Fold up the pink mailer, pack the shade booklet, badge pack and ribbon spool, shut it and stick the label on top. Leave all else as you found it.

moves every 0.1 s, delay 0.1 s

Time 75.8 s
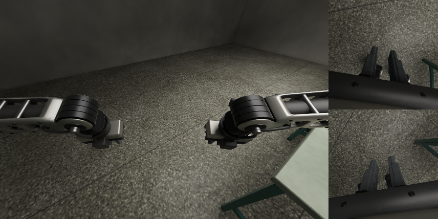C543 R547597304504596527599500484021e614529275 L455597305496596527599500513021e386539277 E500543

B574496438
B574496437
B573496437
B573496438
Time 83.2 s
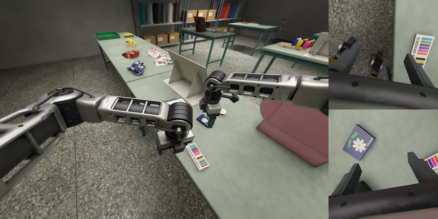C543 R555609344513599505493506400088e597538291 L510609303496599513596500528084e441552303 E500543

R505509531499532503500 L543509498497497499500
R505508531500531503500 L540508499498497499500
R505508530500530503500 L537507499498497498500
R504507528500527503500 L533507499498498498500
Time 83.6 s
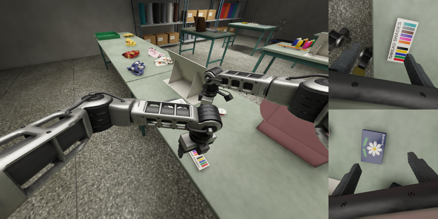C543 R557612356509600499452503412088e586542297 L527612302497600508595501533084e459554301 E500543

R503506522500522503500 L527506499498498499500
R502503512500512501500 L516503500
R502501504
R501500501 L500500500
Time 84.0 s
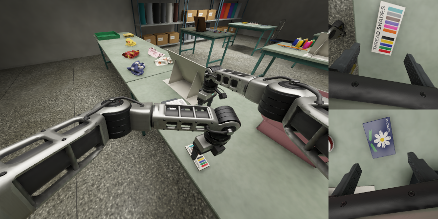C543 R559615367503600495423499437088e573546301 L541615301498600505593500536084e470555297 E500543

R500500501501500500500
hold
hold
hold
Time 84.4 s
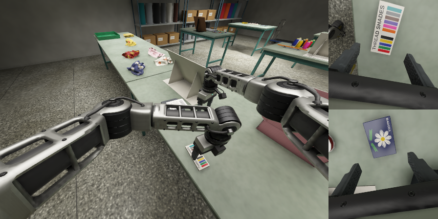C543 R559615367503600496422500437088e573546301 L541615301498600505593500536084e470555297 E500543

hold
R501499499
L500499500
hold
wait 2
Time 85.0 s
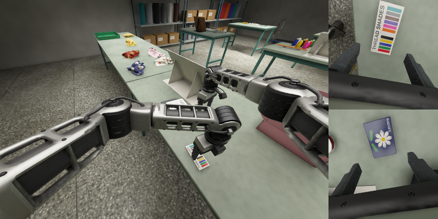C543 R559615367503600496422500437088e573546300 L541615301498600505593500536084e470555297 E500543

R506515492 L498515508
R512530485 L496530515
R513537486 L496537514
R508536491 L498536509
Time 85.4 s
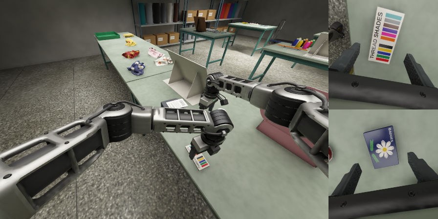C543 R562622364503600496422500437088e578549299 L540621305498600505593500536084e470558297 E500543

R503526495500499500500 L499525504
R501513498 L500513502
R500504500
L500501500
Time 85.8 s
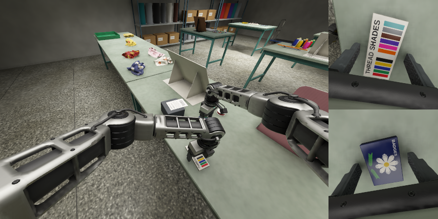C543 R564633361503600496423500436088e578554297 L539633307498600505593500536084e471562294 E500543

hold
R500500500500500500468 L500500500500500500467
hold
hold
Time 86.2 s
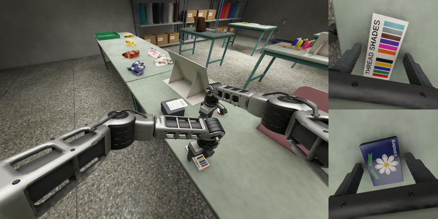C543 R564633361503600496423500436080e578554297 L539633307498600505593500536079e471563294 E500543

hold
R500499500 L500499500
R500493500 L500493500
R500485501 L500485499
R499473502 L500473497
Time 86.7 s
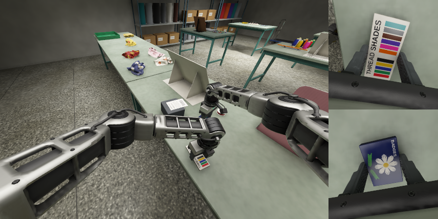C543 R564632361503600496423500436059e579554297 L539632307498600505593500536054e470562294 E500543

R496462505 L501463496
R493457508 L502458492e498484506
R490457510 L502457490
R490464510 L502464490
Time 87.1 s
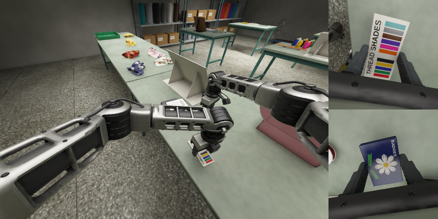C543 R563620363503600496423500436059e581546298 L540619306498600505593500536054e469556297 E500543

R492473509 L503474491
R496486506 L502486494
L500495498
hold
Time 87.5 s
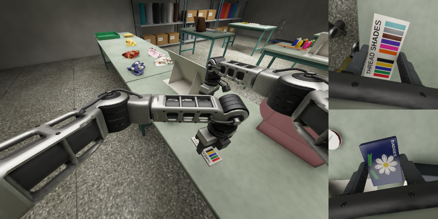C543 R559605367503600496423500436059e576541300 L541605301498600505593500536054e470551299 E500543

R500500500
R500500498500499500500 L497500500
R499499491500492499500 L483499501501501500500
R498498483501482498500 L466497502503503501500
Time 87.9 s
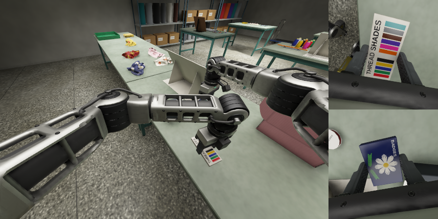C543 R559605367503600496423500436059e577541300 L540605301498600505593500536054e469551299 E500543

R496496476501475497500 L451495502504504501500
R495495471501470496500 L441494502504505501500e444498508
R495495469500468496500 L437494502504505502500e440497504
R495496469500468497500 L437494502504505502500e440494499
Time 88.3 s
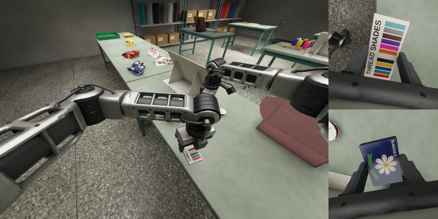C543 R557604357509600500451505413059e589538296 L520603303498599511595498530054e449550303 E500543

R495496469500468497500 L437494502504505502500e440493493
R494496469501468496500 L437494502504505502500
R494496470501468496500 L437494502504505502500
R494496470500468496500e516492489 L437494503504505502500
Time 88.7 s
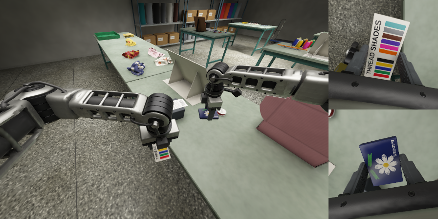C543 R555602345512599506492507401059e599535290 L496601304498599517597498524054e422547301 E500543

R494495470500469496500e514492489 L437494503504505502500
R494495470501469496500e513493489 L439494502504504502500
R494496470501468496500 L447494502504504502500
R494496469500468496500 L459495502503503502500
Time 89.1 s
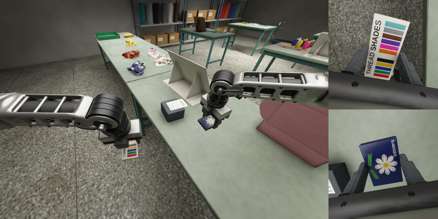C543 R552600330514598515546507411059e605533285 L465598305497597524599499516054e395542286 E500543

R494496470500469497500 L477498501502502501500
R493496470501469497500
R493496470501468496500 L500500500
R494496470501469496500
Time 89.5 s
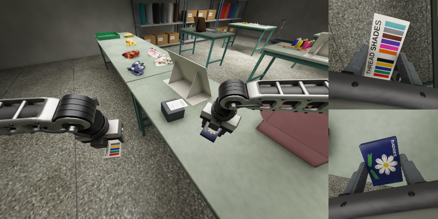C543 R549598317510597523582505444059e610531279 L454597306497596528599500512054e385540276 E500543

R494496474500473497500
R495497480500479497500e504496495
R498499489500488498500e503494497
R499500496e502497499
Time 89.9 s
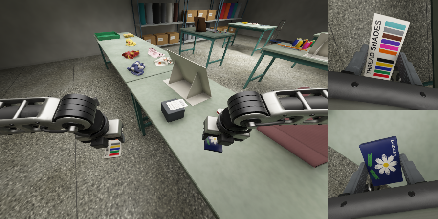C543 R547596306505596527598500482059e613530276 L454596306497596527599500512054e385540276 E500543

hold
hold
hold
hold
